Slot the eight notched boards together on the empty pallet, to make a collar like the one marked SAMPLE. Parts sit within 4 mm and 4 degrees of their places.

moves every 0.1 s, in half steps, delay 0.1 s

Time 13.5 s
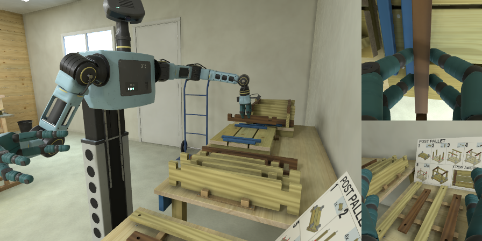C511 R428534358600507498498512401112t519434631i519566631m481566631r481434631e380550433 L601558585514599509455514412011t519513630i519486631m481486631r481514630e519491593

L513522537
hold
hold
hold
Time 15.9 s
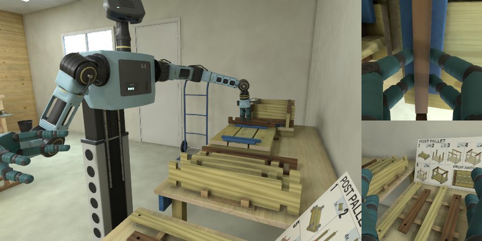C511 R428534358600507498497511401112t519434631i519566631m481566631r481434631e380550433 L604565593516598512455518412011t519513630i519486631m481486631r481514630e521493591

L505510509480500510500
L502508505484500506500t500475486i500540470m500540470r500461472
hold
L499502502496500500500
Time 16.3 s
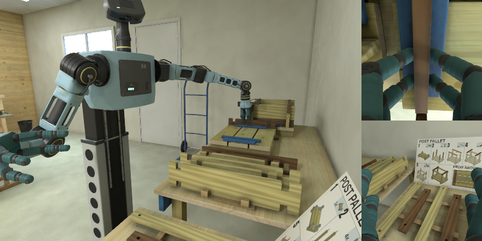C511 R428534358600507498497512401112t519434631i519566631m481566631r481434631e380550433 L605568595509600500455504411011t519513630i519486631m481486631r481514630e526494586

hold
L497498501
hold
hold
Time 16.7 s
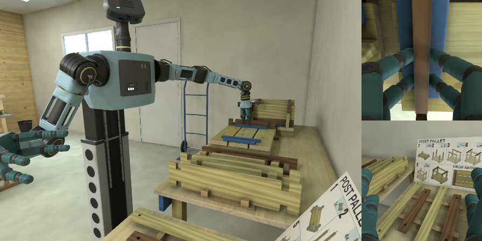C511 R428534358600507498497512401112t519434631i519566631m481566631r481434631e380550433 L605568595509600498455502411011t519513630i519486631m481487631r481514630e526494585

L497498501500500500500t500487494i500523488m500523488r500478489
Lt500499500i500499500m500499500r500499500
Lt500502500i500498500m500498500r500502500
Lt500504500i500496500m500496500r500504500
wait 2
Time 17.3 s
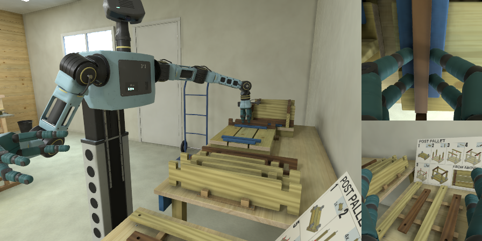C511 R428534358600507498497512401112t519434631i519566631m481566631r481434631e380550433 L605568595509600498455502411017t519516630i519483631m481483631r481516631e526494585

Lt500501500i500498500m500498500r500502500
Lt500502500i500498500m500498500r500502500
L498486499t500502501m500498500
L498464499
L499440484497500496500i500499500r500501500
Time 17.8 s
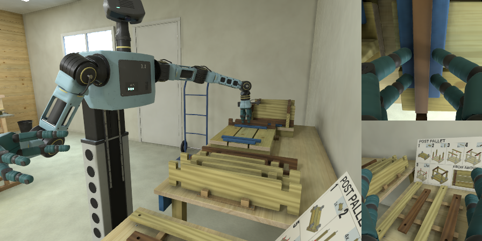C511 R428534358600507498497512401112t519434631i519566631m481566631r481434631e380550433 L605568595509600498455502411023t519520630i519480631m481480631r481520631e526494585

L499424457493500488500
L502428423489500477500
L503448394483500467500
L504472373479500461500
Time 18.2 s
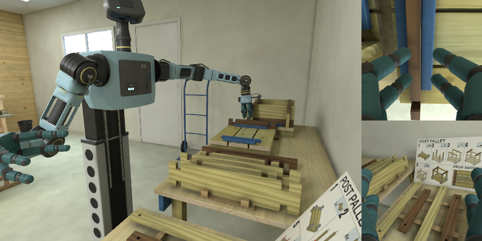C511 R428534358600507498497512401112t519434631i519566631m481566631r481434631e380550433 L605558590514599495455502411025t519520631i519480631m481480631r481520631e522491591

L503488361476502457500
L503496357475502456500
L503500357473502456500
L503502357473502456500
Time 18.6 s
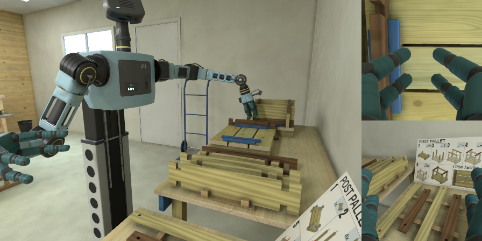C511 R428534358600507498497512401112t519434631i519566631m481566631r481434631e380550433 L607555572533594487455503411025t519520631i519479631m481480631r481520631e515491597

L503502357473502456500
L498504354475502459500
L491504351478502463500
L479506352482502473500
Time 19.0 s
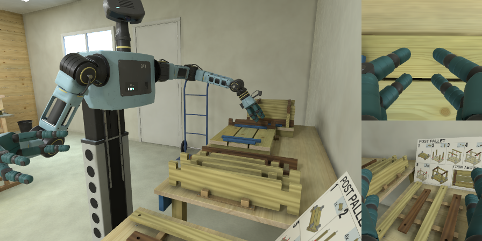C511 R428534358600507498497512401112t519434631i519566631m481566631r481434631e380550433 L609555547556579474456502410025t519520631i519479631m481480631r481521631e514492598

L467506353
L453508359496502498500
L441508366504502511500e555498447
L430508375511500523500e558494437
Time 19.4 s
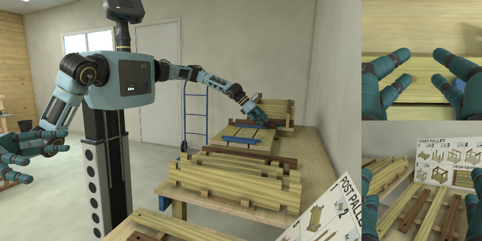C511 R428534358600507498497512401112t519434631i519566631m481566631r481434631e380550433 L605556523564570469455501411025t519520631i519479631m481480631r481521631e520493593

L422508386515500532500e557494430
L418508395521500539500e558492422
L415510401521500544500
L415508405522500546500
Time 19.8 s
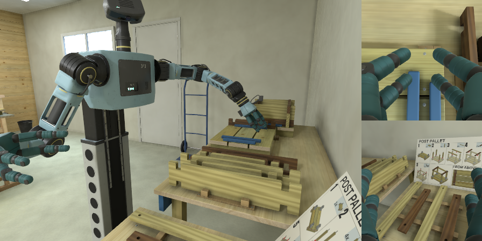C511 R428534358600507498497512401112t519434631i519566631m481566631r481434631e380549433 L594558504553581474455501410025t519520631i519479631m481480631r481521631e529492583

L415508405522500546500
L415512405522500546500
L415518405523500545500
L422534413522500542500
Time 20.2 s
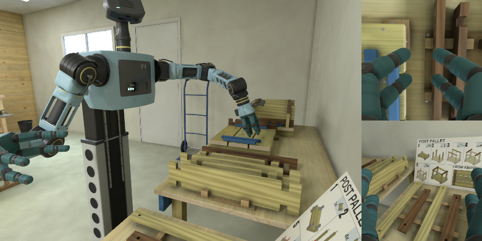C511 R428534358600507498497512401112t519434631i519566631m481566631r481434631e380550433 L580560489531594485456500410025t519520631i519479631m481480631r481521631e537491567

L433552427516500535500
L451568449512500526500
L469570472
L484558488503500508500
